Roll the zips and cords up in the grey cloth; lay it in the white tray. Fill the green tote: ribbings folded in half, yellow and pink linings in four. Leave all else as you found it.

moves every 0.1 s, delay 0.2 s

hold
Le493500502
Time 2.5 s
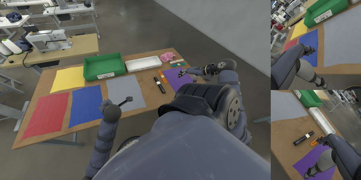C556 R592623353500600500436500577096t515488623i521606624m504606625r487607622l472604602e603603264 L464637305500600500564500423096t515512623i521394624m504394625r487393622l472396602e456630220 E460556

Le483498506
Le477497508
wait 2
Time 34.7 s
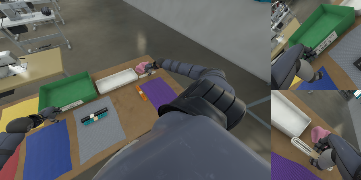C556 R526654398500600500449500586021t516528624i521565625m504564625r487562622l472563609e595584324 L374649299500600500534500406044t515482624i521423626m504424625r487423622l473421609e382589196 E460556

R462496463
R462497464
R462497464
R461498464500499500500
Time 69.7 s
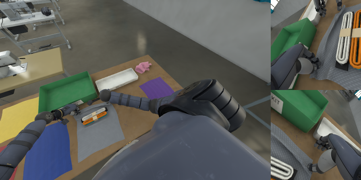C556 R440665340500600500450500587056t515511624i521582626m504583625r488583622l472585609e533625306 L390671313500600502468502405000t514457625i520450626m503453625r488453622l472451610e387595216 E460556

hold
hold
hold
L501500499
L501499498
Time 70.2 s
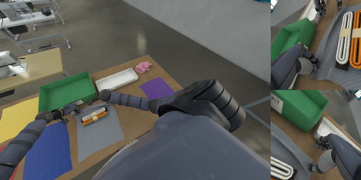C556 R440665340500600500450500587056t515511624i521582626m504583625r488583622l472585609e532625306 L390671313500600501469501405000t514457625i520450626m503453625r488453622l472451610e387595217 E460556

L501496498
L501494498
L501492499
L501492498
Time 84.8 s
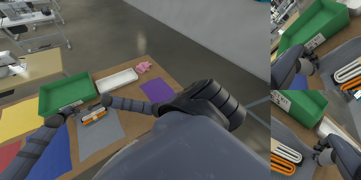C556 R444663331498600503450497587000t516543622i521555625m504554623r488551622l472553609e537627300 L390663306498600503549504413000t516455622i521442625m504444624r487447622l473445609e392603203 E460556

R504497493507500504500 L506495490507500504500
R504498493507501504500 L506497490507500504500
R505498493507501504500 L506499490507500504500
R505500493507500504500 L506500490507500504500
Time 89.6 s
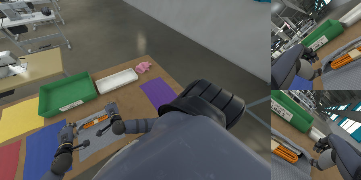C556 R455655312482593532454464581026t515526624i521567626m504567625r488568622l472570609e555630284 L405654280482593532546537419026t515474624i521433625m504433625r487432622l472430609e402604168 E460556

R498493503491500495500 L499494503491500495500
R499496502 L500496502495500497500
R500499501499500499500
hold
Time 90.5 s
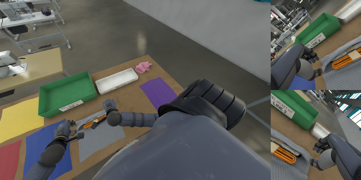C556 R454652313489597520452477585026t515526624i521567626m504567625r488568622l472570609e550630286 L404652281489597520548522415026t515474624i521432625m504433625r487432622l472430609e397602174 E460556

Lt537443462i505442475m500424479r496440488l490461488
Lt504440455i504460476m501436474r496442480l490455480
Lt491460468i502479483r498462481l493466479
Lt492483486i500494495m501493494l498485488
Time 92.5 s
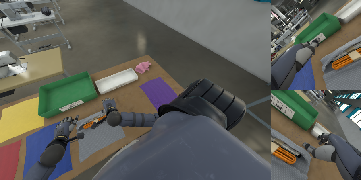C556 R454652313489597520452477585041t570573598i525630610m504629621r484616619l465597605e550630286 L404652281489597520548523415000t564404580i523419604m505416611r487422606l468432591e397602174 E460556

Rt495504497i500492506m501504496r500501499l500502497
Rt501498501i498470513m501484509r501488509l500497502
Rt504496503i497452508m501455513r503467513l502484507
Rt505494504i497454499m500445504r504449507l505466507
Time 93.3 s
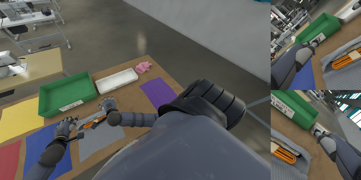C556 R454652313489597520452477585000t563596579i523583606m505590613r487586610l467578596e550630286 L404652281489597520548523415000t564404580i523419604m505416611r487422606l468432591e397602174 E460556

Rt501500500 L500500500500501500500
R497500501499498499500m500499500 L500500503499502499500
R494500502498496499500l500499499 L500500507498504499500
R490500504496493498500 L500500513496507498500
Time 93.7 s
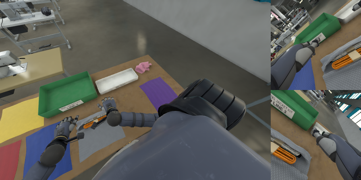C556 R454652313489597520452478585000t564595579i523580605m505585611r487578606l469569592e550630286 L404652281489597520547522415000t564404580i523419604m505416611r487422606l468432591e396602174 E460556

R488501505495491497500 L500500517495509497500
R486501506494490496500 L500501519494510497500
R485501506494489496500 L501502519493510498500
R484502505495489496500 L500502520493511498500
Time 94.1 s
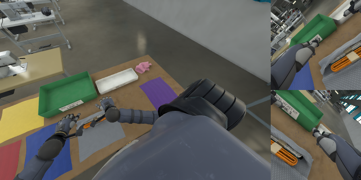C556 R449652315492599511440486579000t565596579i523580605m505584611r487578606l469569591e546629292 L404652288495599513537514408000t564404580i523420604m505416611r487422606l468432591e392601181 E460556

R485504505495489495500 L501504520493511498500e489493527
R484508506495489495500 L500508520494511498500e491495528
R485514507495490496500 L499514520494510498500
R490524505497494497500 L499524513496506499500
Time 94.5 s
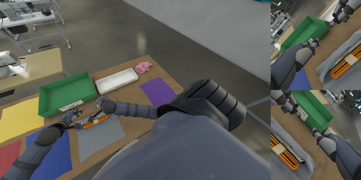C556 R443654317497600504429495570000t565596579i523580605m505584611r487578606l469569591e540628299 L405654295498600504524505403000t564404580i523420604m505416611r487422606l468432591e388599193 E460556

R496532503 L499532506
R500533499 L501534499
R502528498 L501528498501500500500
R502521497 L502521497
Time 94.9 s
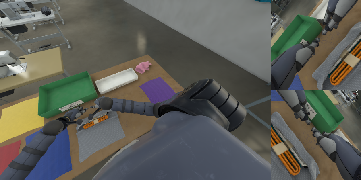C556 R440665318501600500424501565000t565596579i523580605m505584611r487578606l469569591e539627299 L405665299500600499516499401000t564404580i523420604m505416611r487422606l468432591e391602198 E460556

R502515497 L502514497
R501507497 L502507497
R501502499
hold
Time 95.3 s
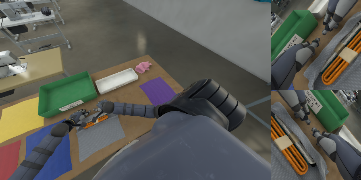C556 R440673317500600500424500565000t565596579i523580605m505584611r487578606l469569591e540628297 L405673298500600500516500401000t564404580i523420604m505416611r487422606l468432591e393605198 E460556

hold
R501500498 L501501498
R502501496e503499501 L502501496
R504501494 L503500494
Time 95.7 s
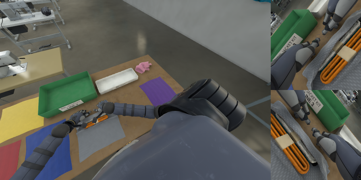C556 R440673317500600500424500565000t565596579i523580605m505584611r487578606l469569591e540628297 L405673298500600500516500401000t564404580i523420604m505416611r487422606l468432591e393605197 E460556

R504500493 L504500493
R505500492 L505500492
R504500492 L504499492
R504498493 L503498494
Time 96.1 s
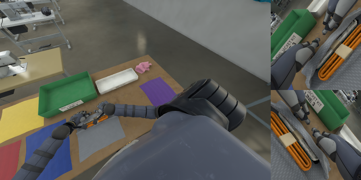C556 R442673314500600500424500565000t565596579i523580605m505584611r487578606l469569591e542629296 L407673295500600500516500401000t564404580i523419604m505416611r487422606l468432591e393605195 E460556

R504496494 L503496495
R503494496 L503494496
R502492497 L502492497
R502492497 L502492497
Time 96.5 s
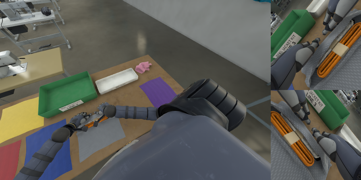C556 R444672312500600500424500565000t565596579i523580605m505584611r487578606l469569591e543629295 L408672293500600500516500401000t564404580i523419604m505416611r487422606l468432591e393604193 E460556

R502492497 L501492497
R502492497 L502492496
R502492497 L502493496
R501494497 L502495497
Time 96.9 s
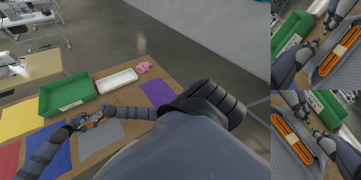C556 R444669310500600500424500565000t565596579i523580605m505584611r487578606l469569591e544629294 L409669292500600500516500401000t564404580i523420604m505416611r487422606l468432591e392603191 E460556

R501496497 L501496498
hold
hold
hold
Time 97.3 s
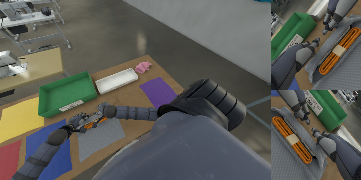C556 R445667309500600500424500565000t565596579i523580605m505584611r487578606l469569591e544629294 L409667290500600500516500401000t564404580i523420604m505416611r487422606l468432591e392603190 E460556

R500499500 L499496501
R500498499 L498492501500499500500
R501496498 L496489501500498500500
R502496497 L494487500500497500500
R503495496 L491484497501496500500
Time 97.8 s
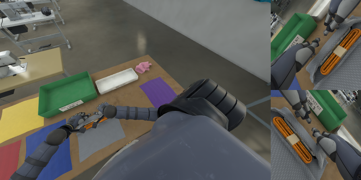C556 R445666309500600500424500565000t565596579i523580605m505584611r487578606l469569591e544629294 L409664291500600500518500402000t564404580i523420604m505416611r487422606l468432591e391602190 E460556

R503495495 L489483492501495500500e493489491
R504495494 L486485488502494500500
R504496494 L485487486503494501500
R503496494 L486490485503495501500
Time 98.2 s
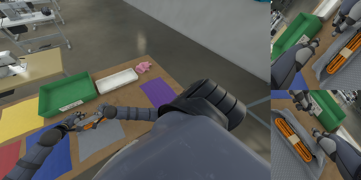C556 R446664307500600500424500565000t565596579i523580605m505584611r487578606l469569591e545629293 L405658289500600501524501403000t564404580i523420604m505416611r487422606l468432591e389598186 E460556

R503497495 L488493486503496501500
R502498496 L489496488503497501500
R502499497 L492498489502497501500
R501499497 L494499492
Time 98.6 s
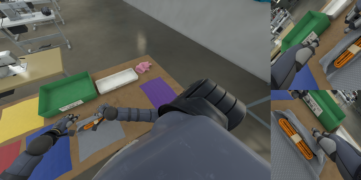C556 R447662305500600500424500565000t565596579i523580605m505584611r487578606l469569591e546629292 L399654283498600506531506405000t564404580i523420604m505416611r487422606l468432591e388594178 E460556

R501500498 L496500494501499500500
R501500499 L498500497501499500500
hold
hold
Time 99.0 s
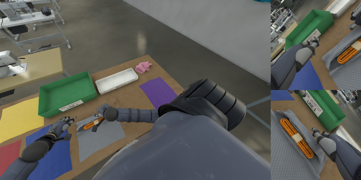C556 R448662304500600500424500565000t565596579i523580605m505584611r487578606l469569591e546629292 L396653280497600508533509406000t564404580i523420604m505416611r487422606l468432591e388592175 E460556

hold
R496498499500501500500 L499500499500501500500
R492496499500503500500 L497499498500503500500
R488495499500505500500 L496499496500505500500
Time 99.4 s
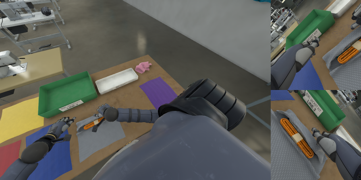C556 R447662304500600500424500565000t565596579i523580605m505584611r487578606l469569591e545630291 L396653280497600508533509406000t564404580i523420604m505416611r487422606l468432591e388592175 E460556

R485495499500506500500 L496500496500506500500
R481495498500507500500 L495500495500506500500
R480496498500507500500 L494499495500507500500
R479499498500508500500e475499494 L494499494500508500500
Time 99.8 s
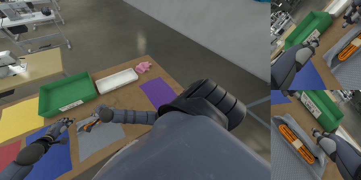C556 R440660303500600500431500573000t565596579i523580605m505584611r487578606l469569591e537630288 L394653278498600509524509403000t564404580i523420604m505416611r487422606l468432591e387588173 E460556

R478501498500508500500 L494499495500508500500
R478503498500508500500 L494499495500508500500
R479505498500508500500e476495498 L494499495500507500500
R480507498500507500500e478494507 L494499494500507500500
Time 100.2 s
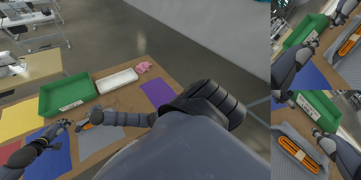C556 R432660302500600500439501579000t565596579i523580605m505584611r487578606l469569591e526630285 L392653276499600509513509401000t564404580i523420604m505416611r487422606l468432591e385583172 E460556

R481509498501506501500e480493510 L495499495500507500500
R487511497e487495508 L496499496500506500500
R493512497500501500500e494497506 L496499496500505500500
R498511498e498498506 L498499497500504500500
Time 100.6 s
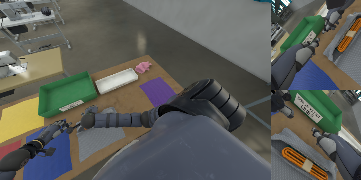C556 R424665301500600500446500584000t565596579i523580605m505584611r487578606l469569591e518627288 L389653273500600509503509400000t564404580i523420604m505416611r487422606l468432591e383579171 E460556

R500508499e500499507 L498499498500503500500
R501504499e501499504
Re501500501
R500500500
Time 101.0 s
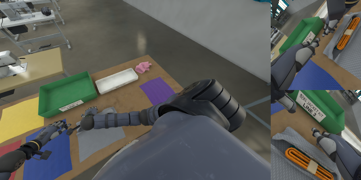C556 R424668301500600500446500584000t565596579i523580605m505584611r487578606l469569591e517626290 L389653273500600509499509400000t564404580i523420604m505416611r487422606l468432591e382577170 E460556

hold
R500500500
R501499498
R502499496
R503499495
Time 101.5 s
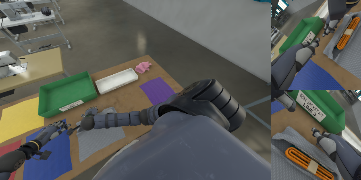C556 R424668300500600500446500584000t565596579i523580605m505584611r487578606l469569591e518627290 L389653273500600509499509400000t564404580i523420604m505416611r487422606l468432591e382577170 E460556

R504499494
R504499494
R504499494
R504500494
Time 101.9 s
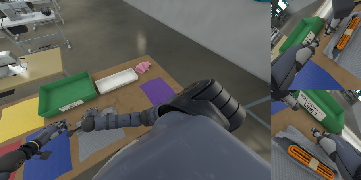C556 R425667298500600500446500584000t565596579i523580605m505584611r487578606l469569591e519627289 L389653273500600509499509400000t564404580i523420604m505416611r487422606l468432591e382577170 E460556

R504500494
R504500494
R504499494
R504499494
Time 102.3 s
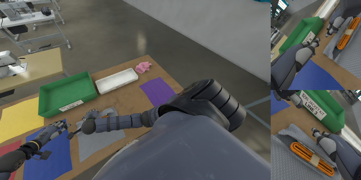C556 R427667295500600500446500584000t565596579i523580605m505584611r487578606l469569591e520628288 L389653273500600509499509400000t564404580i523420604m505416611r487422606l468432591e382577170 E460556

R503497495
R502496496
R502494496
R502494496
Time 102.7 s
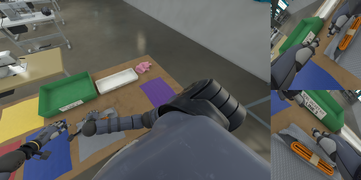C556 R428666293500600500446500584000t565596579i523580605m505584611r487578606l469569591e521628287 L389653273500600509499509400000t564404580i523420604m505416611r487422606l468432591e382577170 E460556

R502494496
R502494496
R502495496
R502496497
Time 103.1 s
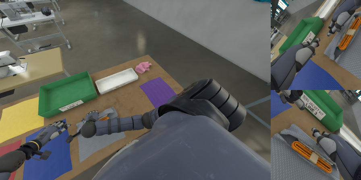C556 R429664292500600500446500584000t565596579i523580605m505584611r487578606l469569591e521628286 L389653273500600509499509400000t564404580i523420604m505416611r487422606l468432591e382577170 E460556

R502497497
hold
hold
hold
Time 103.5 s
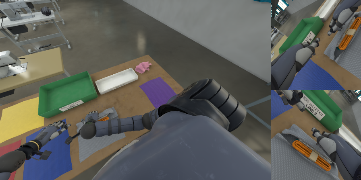C556 R429662290500600500446500584000t565596579i523580605m505584611r487578606l469569591e521629285 L389653273500600509499509400000t564404580i523420604m505416611r487422606l468432591e382577170 E460556

Lt502502501i500499502
Lt510520514i499494512m500497503r500499502l500499500
Lt506553533i498481518m500491509r500492508l501495506
Lt479581543i498474515m499485512r500482513l502482513
Lt444588530i499480506m499485509r501479512l502467510
Lt449558515i499495502m499491505r501483507l503470504
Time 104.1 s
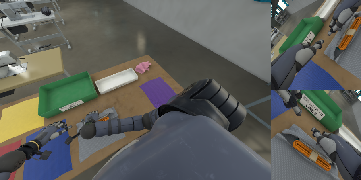C556 R429662291500600500446500584000t565596579i523580605m505584611r487578606l469569591e521629285 L389653273500600509499509400012t574435601i522406620m505410617r487417611l469428595e382577170 E460556

Lt465533499i500502501m500494502
Lt488513497m500495502l501497499
Lt493506498i500501500r500497500l501500500
hold
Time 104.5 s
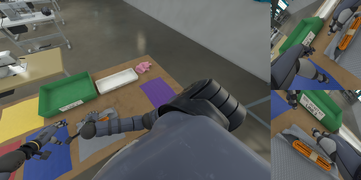C556 R429662291500600500446500584000t565596579i523580605m505584611r487578606l469569591e521629285 L389653273500600509499509400096t520508624i521394624m504396625r488396621l471397603e382577170 E460556

hold
R502497504499500501500 L503499503500499500500t499488501i500506500m500509499r500511500l500508504
R503495510499500502500e506500509 L506499505500497500500t500484502i500509500m500512500r500513500l500511505
R506493516498500503500e510500513 L510499507500495500500t500485501m500511500r500513500l500511505
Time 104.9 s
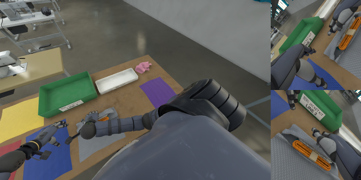C556 R429662291500600500446500584000t565596579i523580605m505584611r487578606l469569591e522629286 L389653273500600509499509400096t515512623i521398626m504393626r487394621l473399604e383577171 E460556

R508491521497500505500e515500514 L512499509501494500500t500489500i500509499m500512500r500513500l500511502
R510491526496500507500e520500516 L514499510501492500500t500490500i500511500m500512500r500513500l500512501
R511492529495500508500 L515499511501491500500t500489500i500511500m500512500r500513500l500510500
R512495528494500509500 L517499512501491500500t500489500i500512500m500512500r500512500l500509499
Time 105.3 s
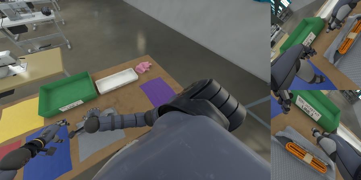C556 R432659299493600496446500584000t565596579i523580605m505584611r487578606l469569591e528629292 L393652276499600509509509401066t515492625i521412625m504411625r488414621l473416610e384582172 E460556

R511499525494500509500 L516500512501490500500t500491500i500511500m500512500r500505500l500504500
R510501521494500510500 L515501511501490500500t500501500i500501500m500501500r500503500l500501500
R509501519494501510500 L515500510501491501500t500494499i500504500m500502500r500503500l500501500
R509501517494501510500 L515500510501491501500t500500499i500501500m500501500e509519511
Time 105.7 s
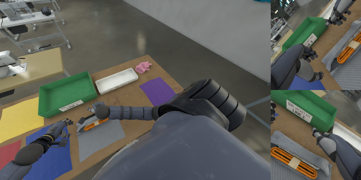C556 R436657309481598488446500584000t565596579i523580605m505584611r487578606l469569591e539628297 L399652281498599510522511403043t515482625i521425626m504424626r488424621l473424609e388592175 E460556

R509502516493500510500 L514500510501490501500t500493499i500506499m500505499e509519512
R509502516493500510500 L515501510501490500500t500499500i500502500m500503500
R508502517494500510500 L516501511501491500500t500496500i500502500m500501500
R507503517494500510500 L517502512501491501500t501491499i500505500m500502500
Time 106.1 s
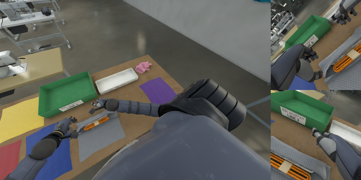C556 R439658316467592479446500584000t565596579i523580605m505584611r487578606l469569591e550627300 L405652285496599512535512407038t515479624i521427625m504425625r488427621l473425609e392600180 E460556

R506504518494500509500 L519503513501491501500t500499500i500501500m500501500
R502507519495500507500 L519504513500493500500t500503500i500499500m500502500
R497510520496500506500 L518507512500496500500
R495514516 L513511509
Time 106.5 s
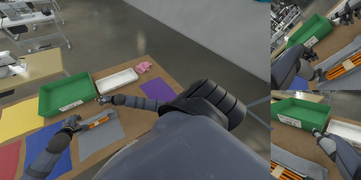C556 R441659324454584470446500584000t565596579i523580605m505584611r487578606l469569591e556624304 L414653291494599512548514413032t515475624i521429625m504427625r488427621l473425609e399610188 E460556

R495516510e496498505 L509512506
R497514505 L505510503
R498510503 L504508501
hold
